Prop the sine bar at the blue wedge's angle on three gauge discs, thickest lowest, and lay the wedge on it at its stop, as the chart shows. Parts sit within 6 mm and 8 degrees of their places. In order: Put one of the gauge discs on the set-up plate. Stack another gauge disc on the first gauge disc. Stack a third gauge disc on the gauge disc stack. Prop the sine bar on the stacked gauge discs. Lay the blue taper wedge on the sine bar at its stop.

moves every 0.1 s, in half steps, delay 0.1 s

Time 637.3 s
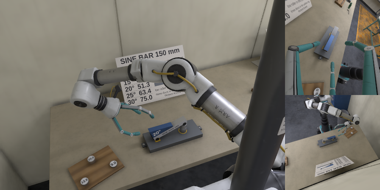C539 R489665416571568518529496404099t500444699i549528699m451528700e522590388

hold
hold
hold
hold
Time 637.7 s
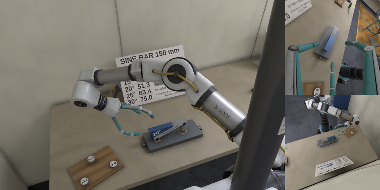C539 R489665416571568519529496404099t500444699i549528699m451528700e522590388

hold
hold
hold
hold
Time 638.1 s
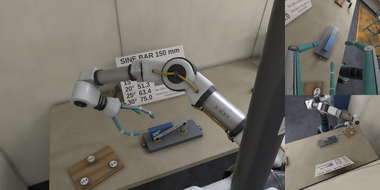C539 R489665416571568519529496404099t500444699i549528699m451528700e522590388

done
